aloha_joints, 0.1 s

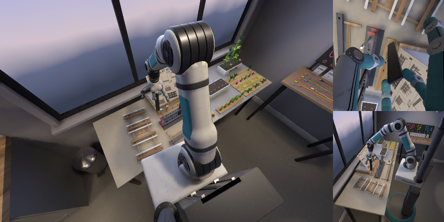R joints 1 25 110 1 45 29, 563 -6 342, 0 1 -100, 86 -51 0, 42, tips 0 -25 143, 89 -29 145, 22 23 145, -21 21 145, -90 -30 145. Torso joints 861. Base. Camera 7 158 1015, 50 -22 -83, -41 -91 0
[0.018, 0.441, 1.912, 0.009, 0.786, 0.509, 0.27, 0.000, -0.025, 0.143, 0.089, -0.029, 0.145, 0.022, 0.023, 0.145, -0.021, 0.021, 0.145, -0.090, -0.030, 0.145, 0.861, 0.000, 0.000, 0.000]

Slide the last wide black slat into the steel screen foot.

[0.056, 0.395, 1.944, -0.003, 0.803, 0.332, 0.17, 0.000, -0.026, 0.142, 0.090, -0.029, 0.145, 0.015, 0.021, 0.143, -0.014, 0.019, 0.143, -0.090, -0.030, 0.145, 0.861, 0.000, 0.000, 0.000]
